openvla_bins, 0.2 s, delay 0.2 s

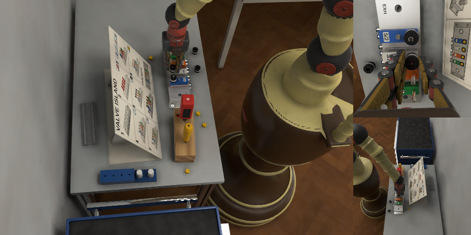R -14 -200 1423, -7 45 89, -99 6 -11, 22. Base. Camera 1280, 7 -46 -89

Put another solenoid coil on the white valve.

129 129 128 128 128 128 31 128 128 128
